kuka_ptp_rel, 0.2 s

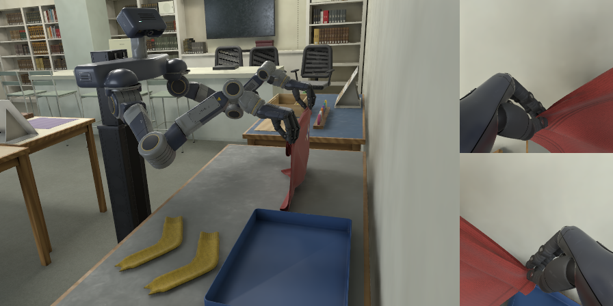R joints 36 71 -55 83 32 -68 32, 687 -214 263, 37 0 -93, 93 0 37, 0, tips 14 37 125, 22 50 126, 4 52 126, -12 47 122, -27 49 110. L joints 30 67 -44 83 27 -73 25, 688 210 276, 38 0 -93, -93 0 -38, 1, tips 16 -36 125, 22 -52 126, 6 -51 126, -13 -48 122, -28 -49 109. Torso joints 549. Base. Camera 870 -1309 599, -32 89 -32, 95 32 -5

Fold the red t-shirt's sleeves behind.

R: PTP_REL {A1 1.36, A2 -0.89, A3 -0.15, A4 3.39, A5 -0.30, A6 -1.72, A7 0.76}
L: PTP_REL {A1 1.21, A2 -1.26, A3 -0.02, A4 3.35, A5 -0.21, A6 -1.72, A7 0.36}
L: GRIP(0.0)
SET_base({forward 13.0, left 0.0, turn_left -0.03})
